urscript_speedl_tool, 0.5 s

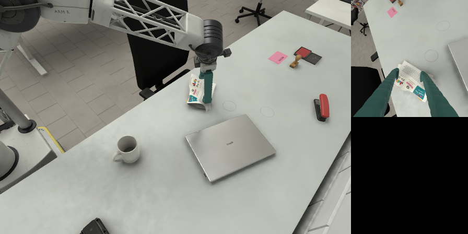R 180 731 756, 15 90 41, 12 39 -91, 105. Camera 1535, 3 79 61, 100 -4 0

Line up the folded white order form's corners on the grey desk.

speedl(in_tool([-0.003, 0.001, -0.006, 0.10, -0.05, -0.08]), a=5)
rq_move(110)
